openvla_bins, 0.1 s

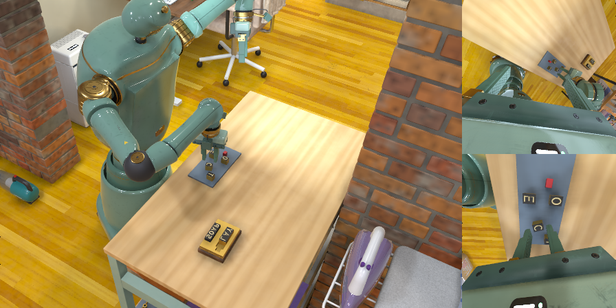R -73 12 1590, -3 71 70, 97 19 -14, 30. L 43 -347 1613, 0 93 37, -10 37 -92, 110. Base. Camera 1185, 4 -72 -70

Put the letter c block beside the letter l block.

128 129 129 128 128 128 70 128 128 128 128 128 128 255 128 128 128
